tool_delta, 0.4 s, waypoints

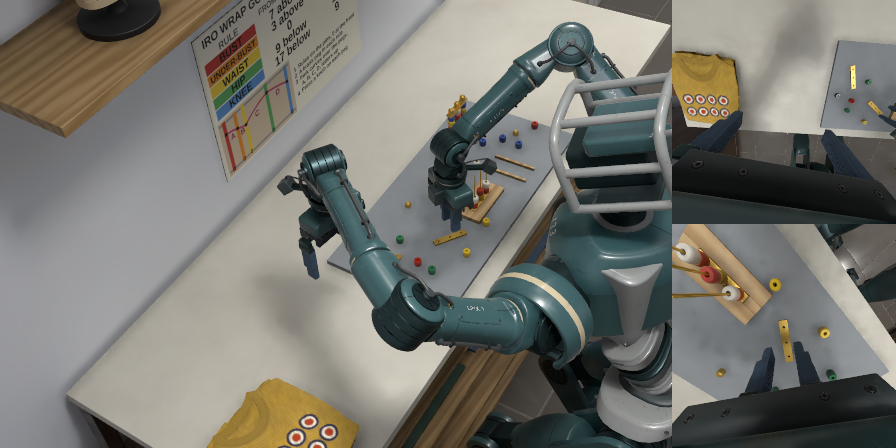R 104 1419 1350, 0 100 0, 42 0 -91, 28. L -121 1202 1086, 0 100 0, 68 0 73, 110. Base. Camera 2289, -7 72 69, 99 10 0

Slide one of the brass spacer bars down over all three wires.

R495503513501499508500 L500500500 B500500500
